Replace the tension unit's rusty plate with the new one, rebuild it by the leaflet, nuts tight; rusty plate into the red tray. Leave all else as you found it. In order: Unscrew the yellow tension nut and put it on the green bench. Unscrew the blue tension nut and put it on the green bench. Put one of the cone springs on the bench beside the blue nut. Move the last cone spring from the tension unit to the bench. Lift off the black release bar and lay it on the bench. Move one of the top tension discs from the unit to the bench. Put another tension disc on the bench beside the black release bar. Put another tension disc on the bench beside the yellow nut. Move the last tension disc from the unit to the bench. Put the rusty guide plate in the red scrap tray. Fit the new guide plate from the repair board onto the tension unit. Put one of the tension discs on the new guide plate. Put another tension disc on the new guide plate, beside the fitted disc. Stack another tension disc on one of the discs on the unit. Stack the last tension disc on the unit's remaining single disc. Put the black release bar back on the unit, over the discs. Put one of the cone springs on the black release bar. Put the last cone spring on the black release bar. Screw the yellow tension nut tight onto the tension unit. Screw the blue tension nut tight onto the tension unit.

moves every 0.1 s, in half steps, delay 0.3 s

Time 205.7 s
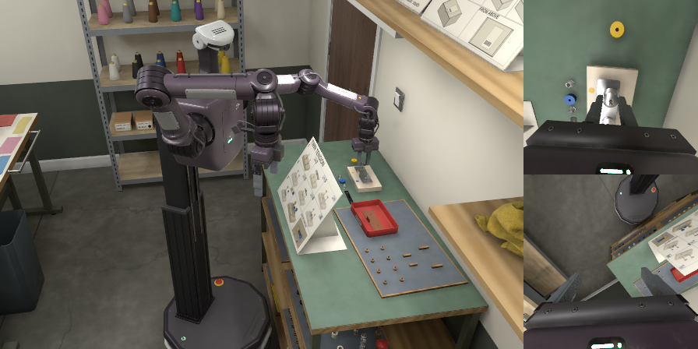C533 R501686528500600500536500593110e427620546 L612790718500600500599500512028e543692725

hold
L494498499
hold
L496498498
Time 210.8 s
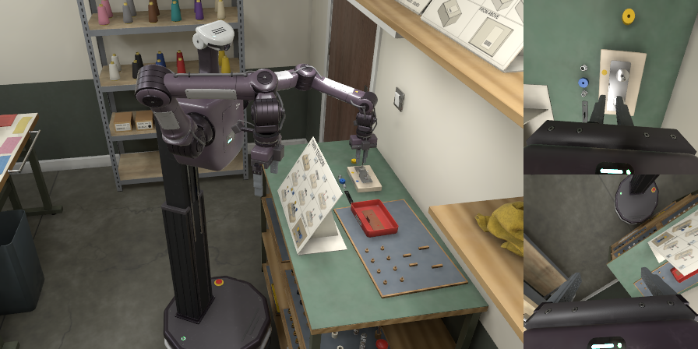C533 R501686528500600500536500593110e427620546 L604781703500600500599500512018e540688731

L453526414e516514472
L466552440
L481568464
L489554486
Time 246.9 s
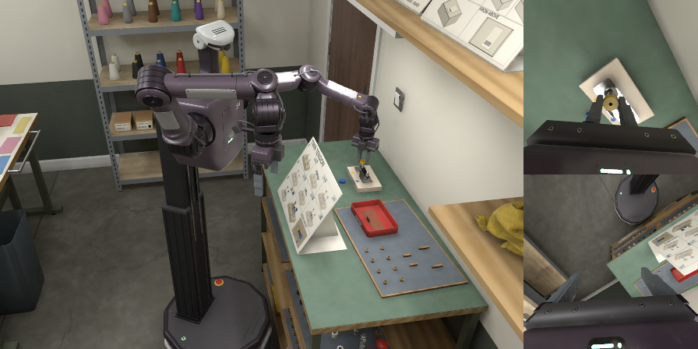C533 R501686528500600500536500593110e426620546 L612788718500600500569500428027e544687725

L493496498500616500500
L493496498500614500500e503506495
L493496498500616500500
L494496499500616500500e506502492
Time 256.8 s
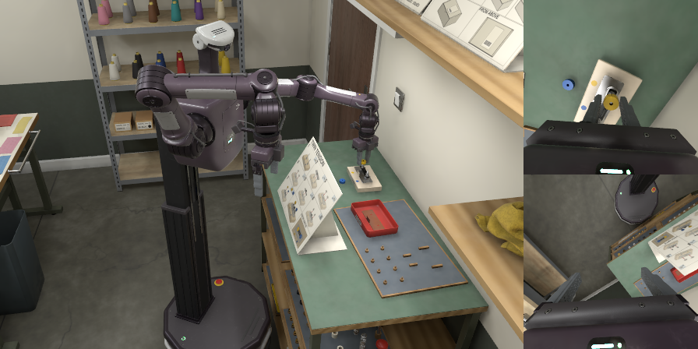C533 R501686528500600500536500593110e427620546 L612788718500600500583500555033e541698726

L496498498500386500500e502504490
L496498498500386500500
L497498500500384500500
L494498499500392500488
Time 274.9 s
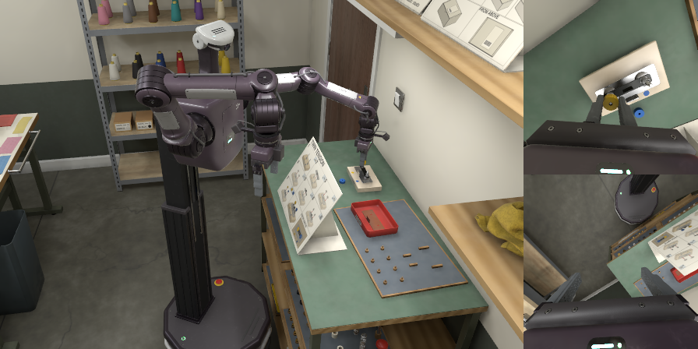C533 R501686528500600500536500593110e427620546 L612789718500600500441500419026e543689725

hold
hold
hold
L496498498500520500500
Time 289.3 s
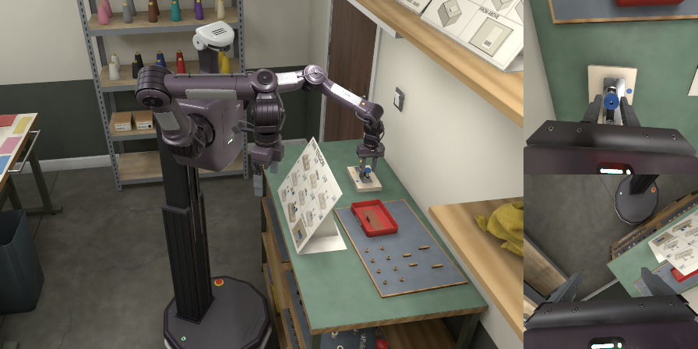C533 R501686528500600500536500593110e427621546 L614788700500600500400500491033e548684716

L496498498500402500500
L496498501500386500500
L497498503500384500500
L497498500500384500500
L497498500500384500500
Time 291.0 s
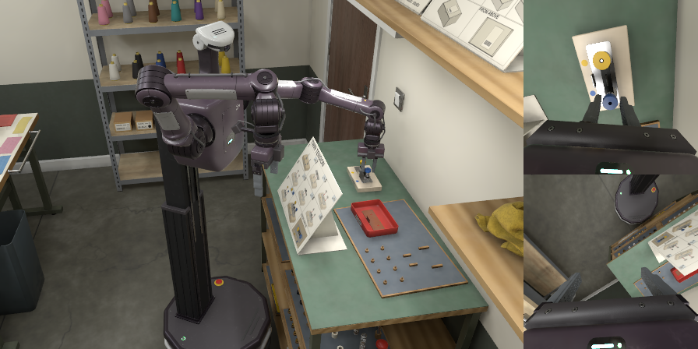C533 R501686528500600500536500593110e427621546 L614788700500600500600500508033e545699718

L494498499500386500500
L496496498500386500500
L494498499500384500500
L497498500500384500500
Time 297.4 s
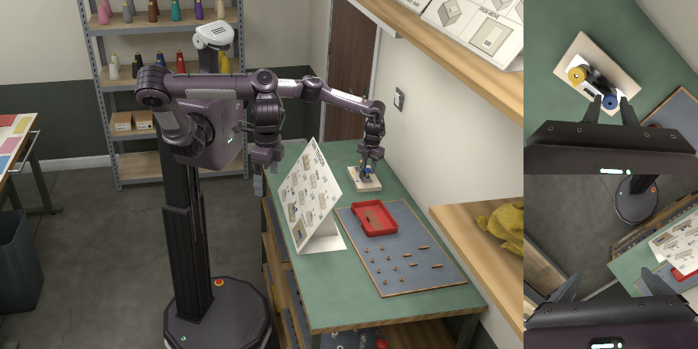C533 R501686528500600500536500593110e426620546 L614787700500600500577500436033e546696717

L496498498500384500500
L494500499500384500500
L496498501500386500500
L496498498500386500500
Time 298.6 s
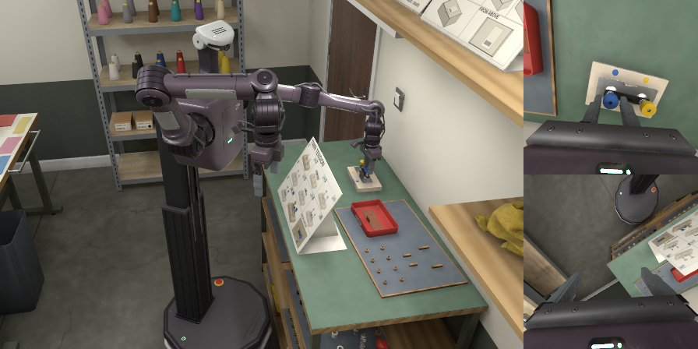C533 R501686528500600500536500593110e426620546 L614788700500600500453500588033e544704717

hold
hold
L496498498500508500500
L496498498500548500494
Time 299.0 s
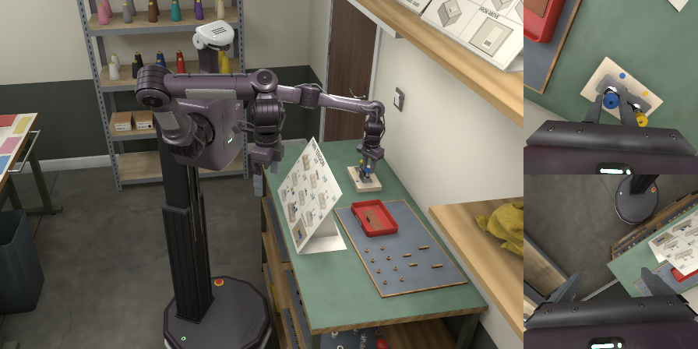C533 R501686528500600500536500593110e426620546 L614788700500600500437500578027e544704716

L496498498500592500500e505486493
L496498498500612500500
L494498499500616500500
L496498501500616500500
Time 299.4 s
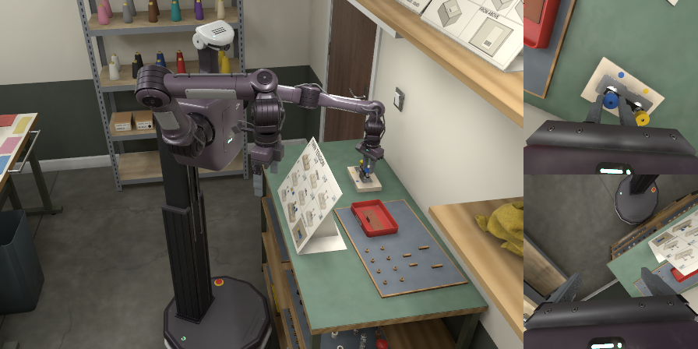C533 R501686528500600500536500593110e426620546 L614788700500600500459500591027e545703716

L496498501500616500500
L496498501500616500500
L496498501500614500500
L496498501500614500500
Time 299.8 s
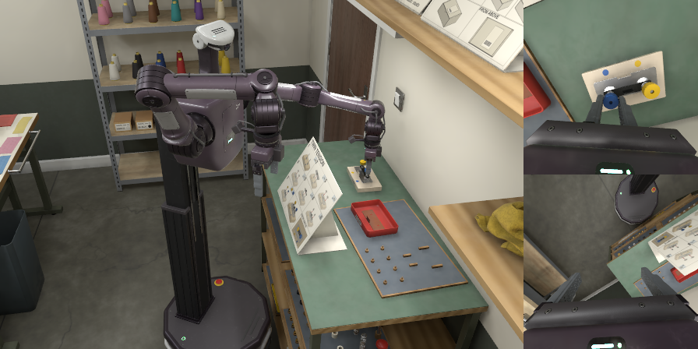C533 R501686528500600500536500593110e426620546 L614788700500600500534500594027e545701717

L497498503500616500500
L497498503500616500500e508482491
L497498503500616500500
L498498501500616500500
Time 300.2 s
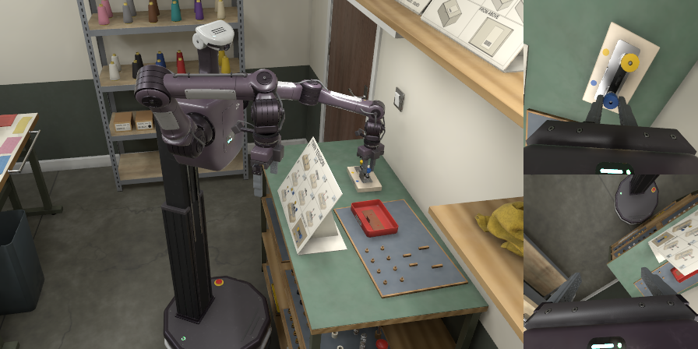C533 R501686527500600500536500593110e426620546 L614788700500600500594500534027e545699717

L498498501500616500500
L498498501500616500500
L500498503500616500500
L500498503500614497500
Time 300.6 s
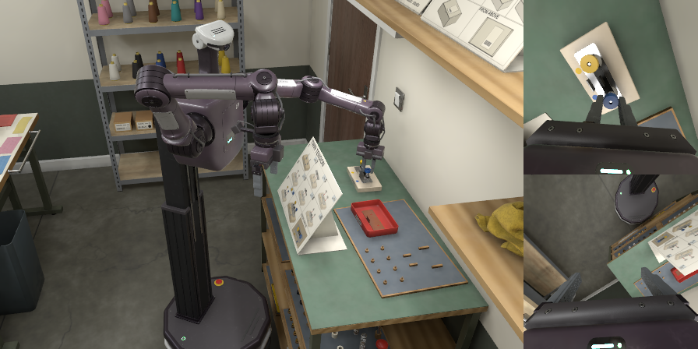C533 R501686527500600500536500593110e426620546 L614788700500600500579500439027e546695717

L500498500500614497500
L500498500500616500500
L500498500500616500500
L500498500499616498500
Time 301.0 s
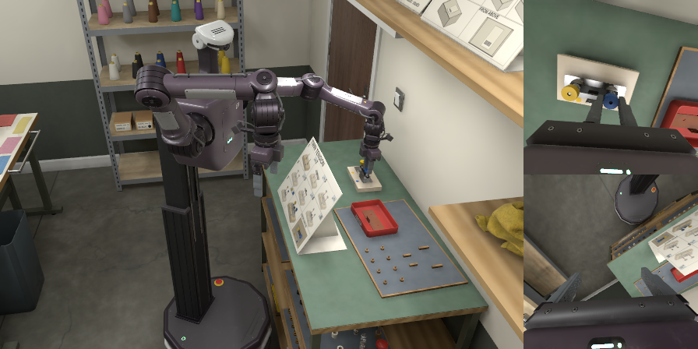C533 R501686527500600500536500593110e426620546 L614788700500600500504500400027e547692717

L500498500499616498500
L499498498499614498500e505478491
L499498498500608500510
L499498498500568500507
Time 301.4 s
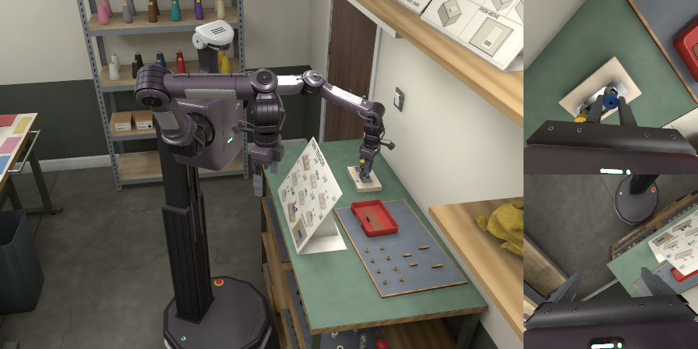C533 R501686528500600500536500593110e427620546 L614788700500600500432500426027e547690716

hold
hold
hold
L496498501500500500500
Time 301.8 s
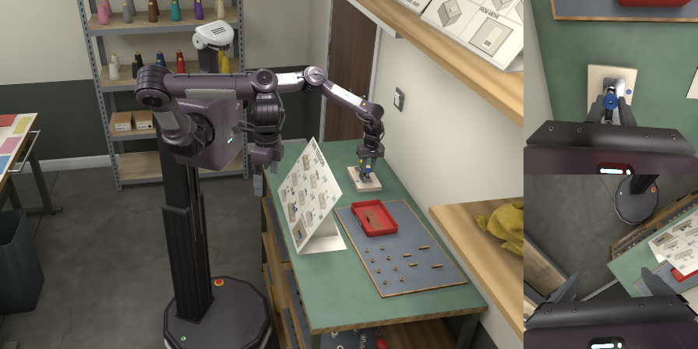C533 R501686528500600500536500593110e427620546 L614788700500600500401500490030e548686715

hold
L496498501
hold
hold
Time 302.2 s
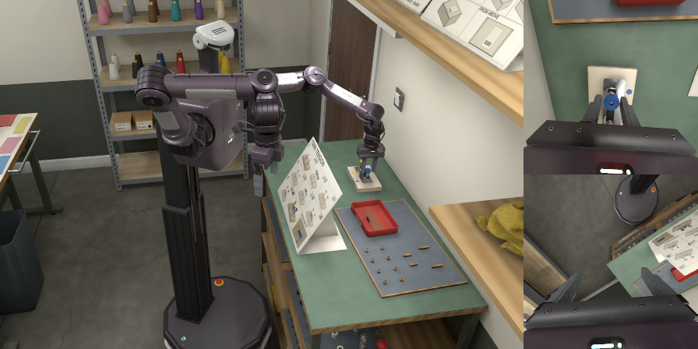C533 R501686528500600500536500593110e426620546 L614788700500600500400500491034e548685715

hold
L497498500500450500500
L496498498500402500500
L496498501500386500500
L496498501500384500500
L497498503502384499500
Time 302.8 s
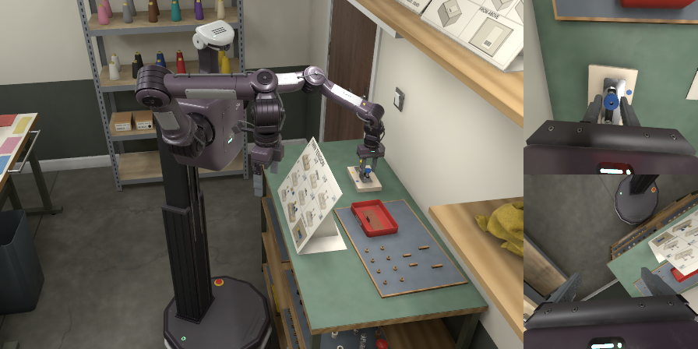C533 R501686528500600500536500593110e426620546 L614788700500600500403500476034e548686716

L497498500502386499500
L496498498500386500500
L497498500500384500500
L497498500500384500500
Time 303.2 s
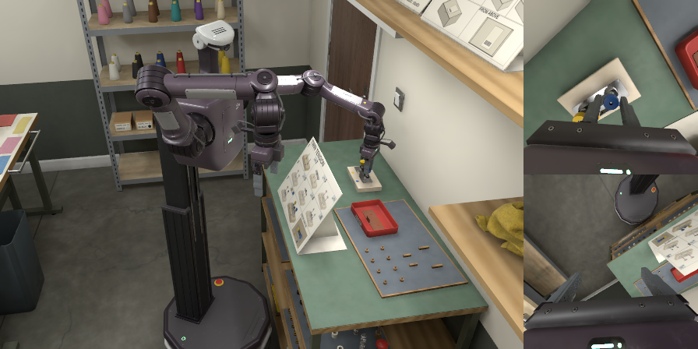C533 R501686528500600500536500593110e426620546 L614788700500600500467500406034e547691717

L494498499500384500500
L496498501500384500500
L497498500500386500500
L497498500500386500500
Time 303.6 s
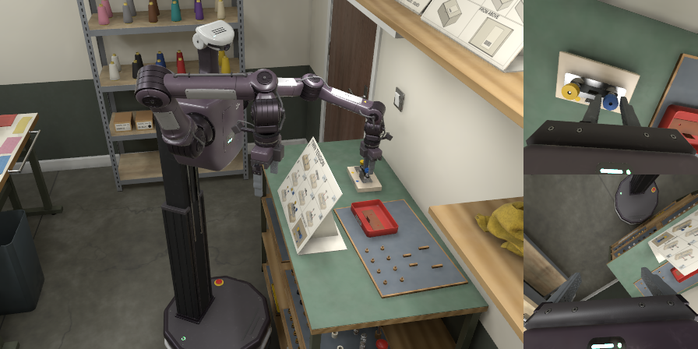C533 R501686528500600500536500593110e426620546 L614788700500600500542500409034e546694717

L494498499500384500500
L496498498500384500500
L496498498501386502500
L497498500501386502500e503502485
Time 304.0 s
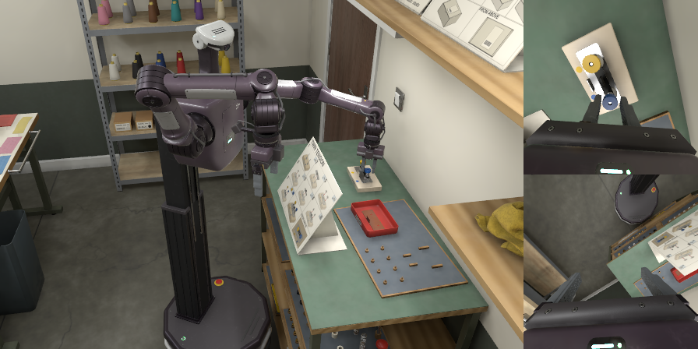C533 R501686528500600500536500593110e426620546 L614788700500600500597500475034e546698717

L497498500500384500500
L496496501500384500500
L494498499500384500500
L494498499502384499500
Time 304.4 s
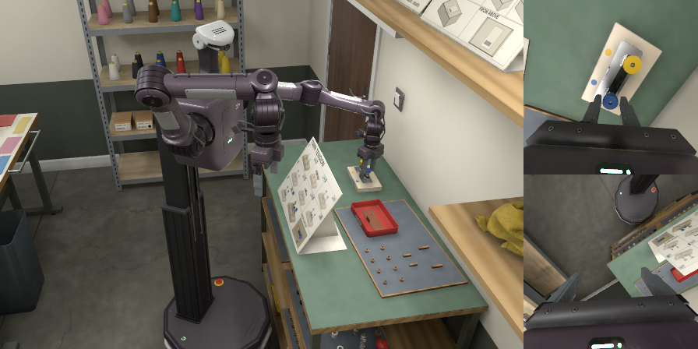C533 R501686528500600500536500593110e426620546 L614788700500600500581500559034e545700717

L496498501500384500500
L497498500500386500500
L496498498500394500488
L496498498500434500500
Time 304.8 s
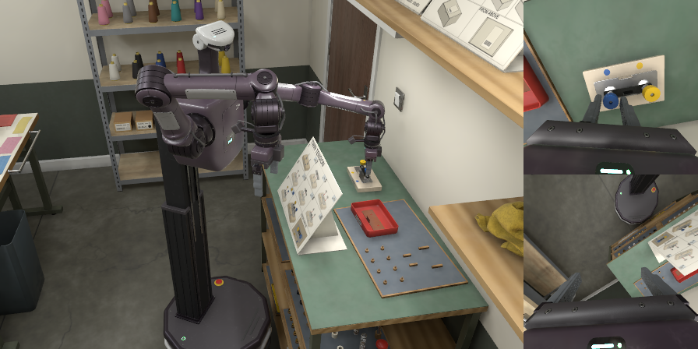C533 R501686528500600500536500593110e426620546 L614788700500600500494500600034e545703717

L496498501500476500500
hold
L497498500499508498500
L497498500499550498494
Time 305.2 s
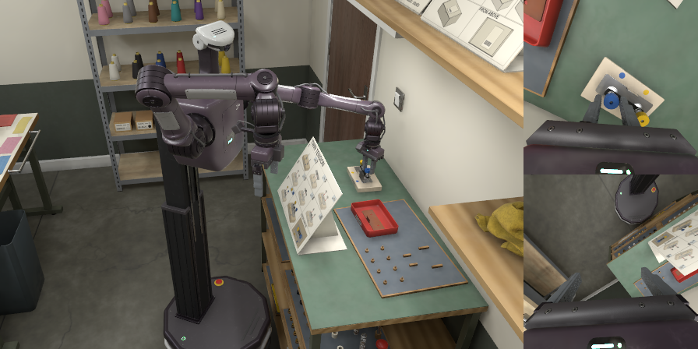C533 R501686528500600500536500593110e427620546 L614788700499600500438499579027e544704716

L497498500500594500500
L497498500500612500500
L497498500500616500500
L497498500500616500500
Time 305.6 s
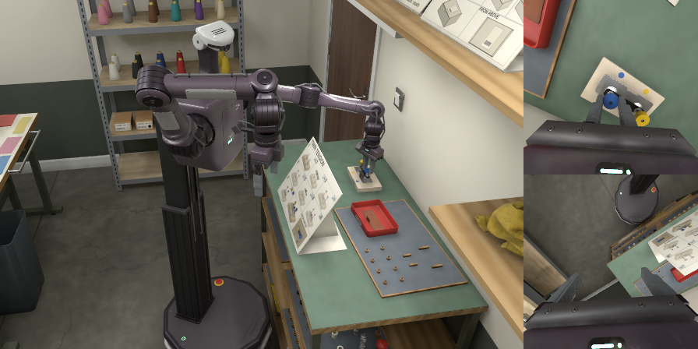C533 R501686528500600500536500593110e427620546 L614788700500600500450500586027e544704717

L496498501500616500500
L496498501499616498500e506484498
L496498501499614498500
L496498501500614500500
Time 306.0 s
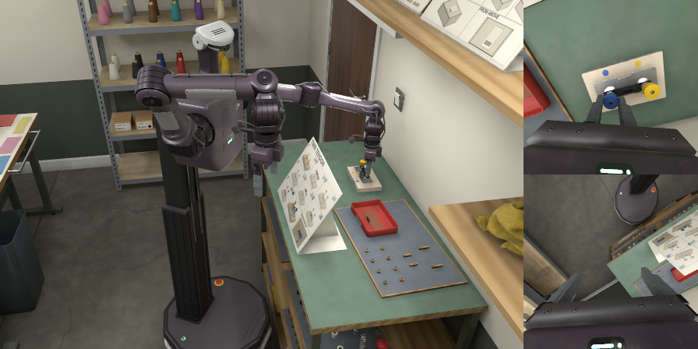C533 R501686528500600500536500593110e427620546 L614788700499600500534500594027e545702716

L497498503500616500500
L497498503500616500500
L498498501500616500500
L498498501502616499500
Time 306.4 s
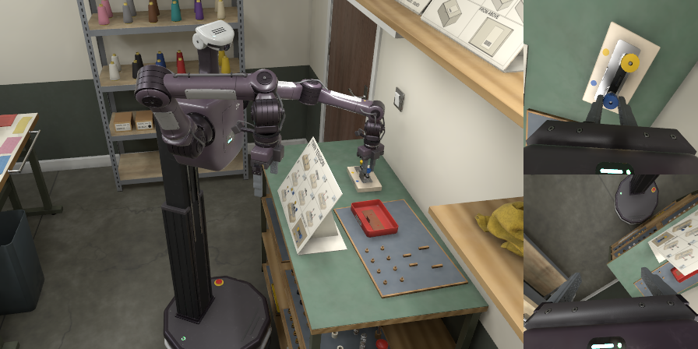C533 R501686527500600500536500593110e426620546 L614788700500600500597500523026e546698717

L498498501502616499500
L498498501500614500500
L498498501500614500500
L498498501499616498500
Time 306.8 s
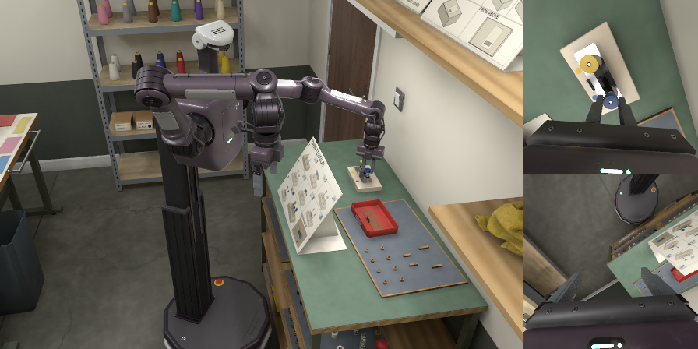C533 R501686527500600500536500593110e426620546 L614788700500600500579500439026e546696717

L500498500499616498500e508480491
L500498500499616498500
L500498500499616498500
L500498500499616498500
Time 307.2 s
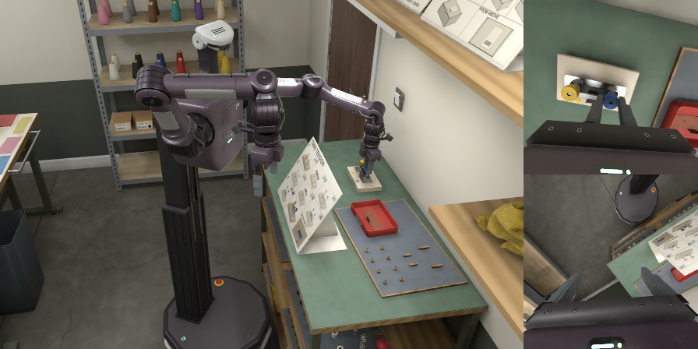C533 R501686527500600500536500593110e427620546 L614788700499600500514500401026e546694717

L500498500499616498500
L499498498499616498500
L499498498500606500510
L499498498500566500507
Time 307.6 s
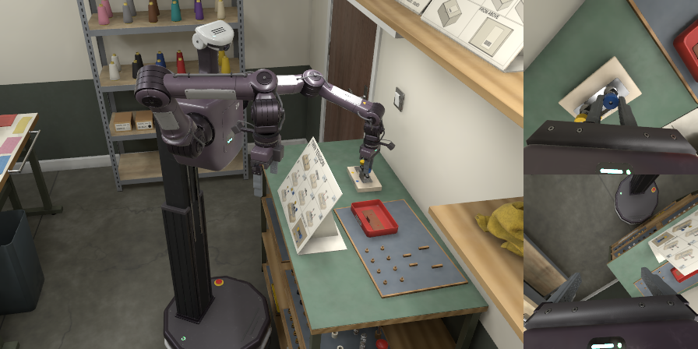C533 R501686528500600500536500593110e427620546 L614788700500600500425500434026e547688716

hold
hold
L496498501500500500500
L496498501
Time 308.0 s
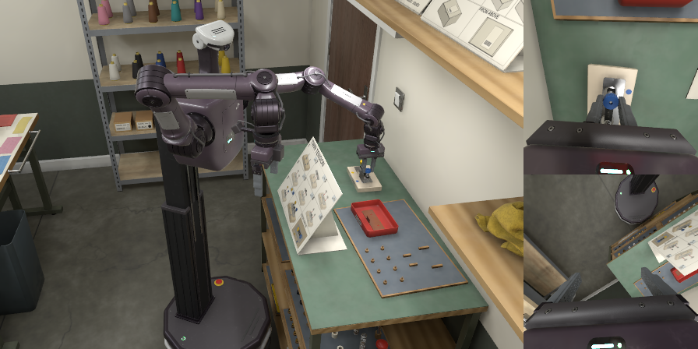C533 R501686528500600500536500593110e427620546 L614788700500600500400500491029e548686715

hold
hold
hold
hold
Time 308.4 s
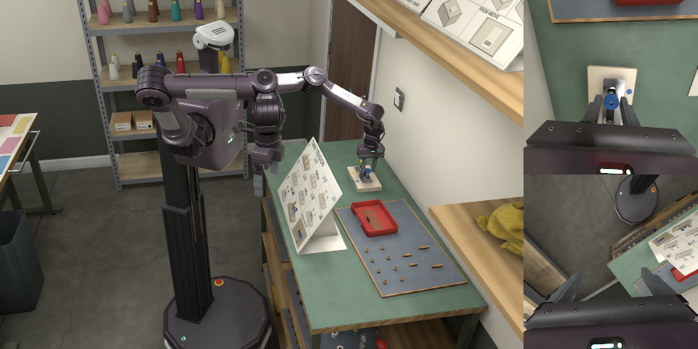C533 R501686528500600500536500593110e426620546 L614788700500600500400500491033e548686716

hold
L497498500500452500500
L497498500500402500500
L496498501500384500500
L496498501500384500500
L496498501500384500500
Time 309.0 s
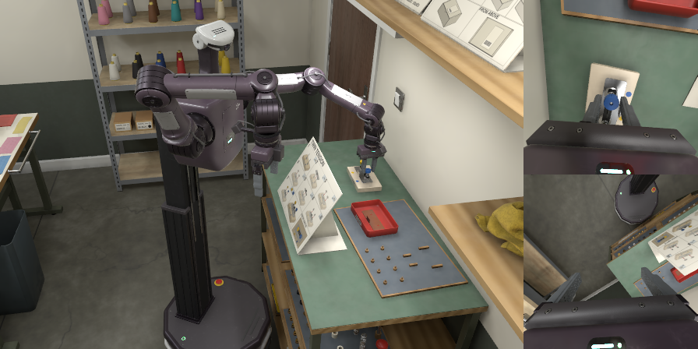C533 R501686528500600500536500593110e426620546 L614788700500600500410500456033e548688716

L496498498502386499500
L497498500502386499500
L496498501500384500500
L494498499500384500500
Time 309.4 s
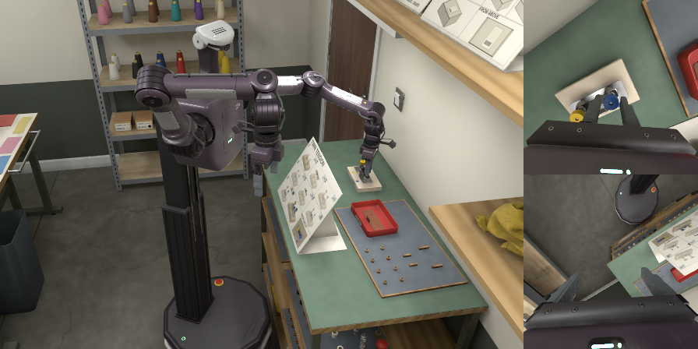C533 R501686528500600500536500593110e426620546 L614788700500600500467500406033e547691717

L496498498500384500500
L497498500500384500500
L496498498500386500500
L496498498500386500500
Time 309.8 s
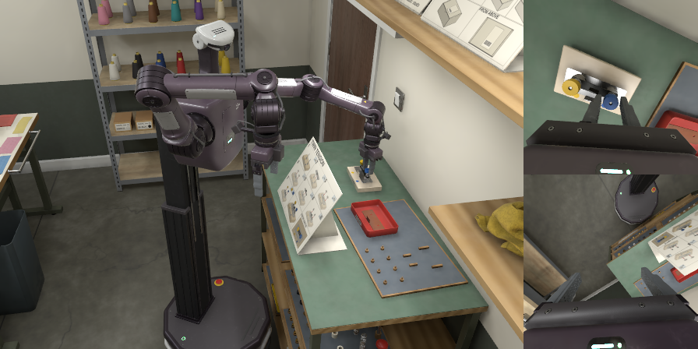C533 R501686528500600500536500593110e426620546 L614788700500600500561500421033e546695717

L496500501500384500500
L497498500500384500500e501508489
L496498498500384500500
L496496498500384500500
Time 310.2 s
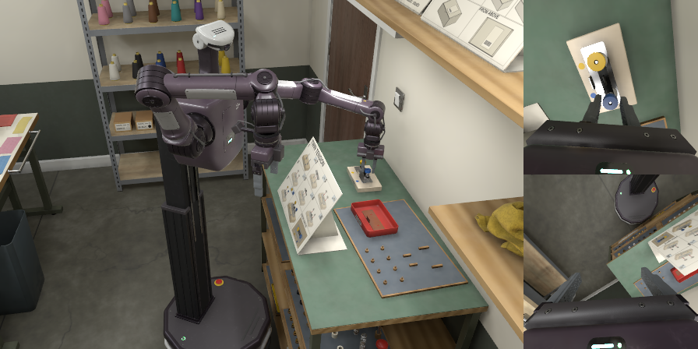C533 R501686528500600500536500593110e426620546 L614788700500600500600500497033e545699717

L494498499500386500500
L497498500500386500500
L496498501500384500500
L496498501500384500500
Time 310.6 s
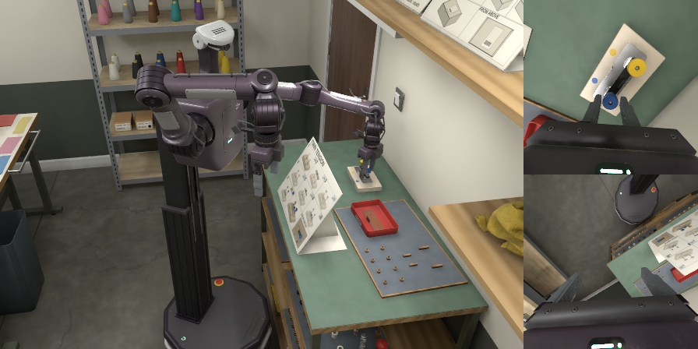C533 R501686528500600500536500593110e426620546 L614788700500600500566500575033e545701717

L494498499500384500500
L496498498500386500500
L496498498500394500479
L497498500500434500500
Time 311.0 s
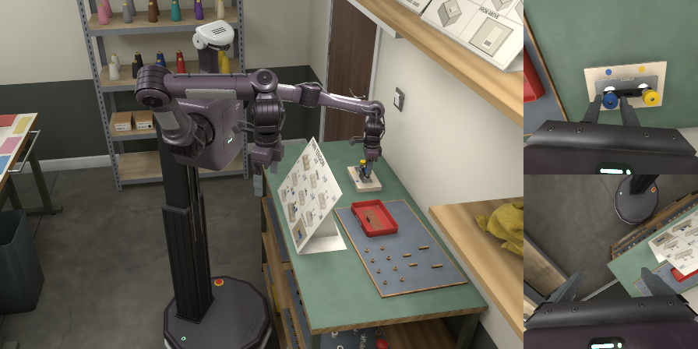C533 R501686528500600500536500593110e426620546 L614788700500600500494500600033e545703717

L497498500500476500500
hold
hold
hold
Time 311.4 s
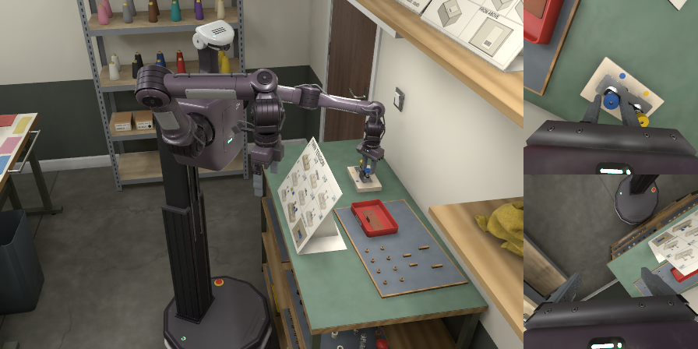C533 R501686528500600500536500593110e426620546 L614788700500600500437500577031e544705715

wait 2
L496498498499544498500
L496498498499588498500
L496498498499602498500e506482501
L496498498499602498500
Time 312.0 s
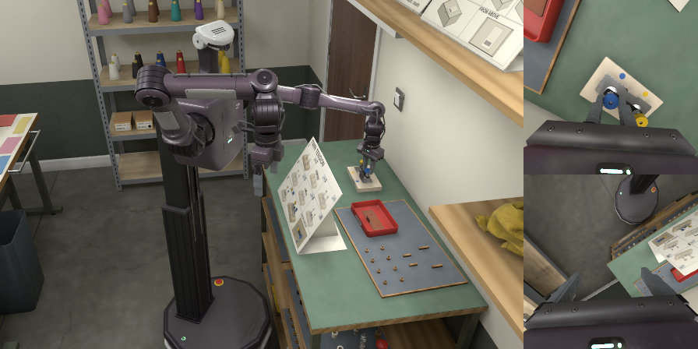C533 R501686528500600500536500593110e426620546 L614788700499600500437499577026e544705715

L497498500500602500500
L496498501500602500500
L496498501500602500500
L496498501500602500500
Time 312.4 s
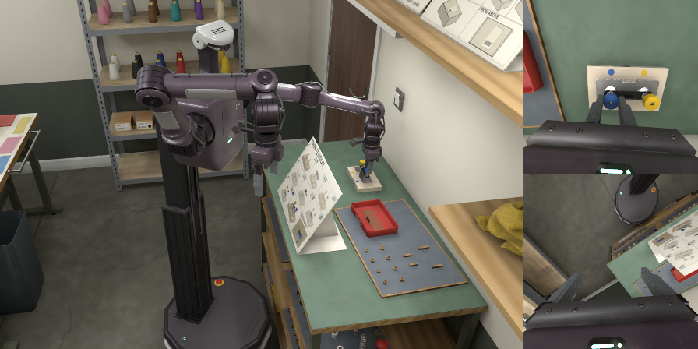C533 R501686528500600500536500593110e426620546 L614788700500600500503500600026e545702717

L496498501500602500500
L496498501500602500500
L497498503500602500500
L497498503500602500500
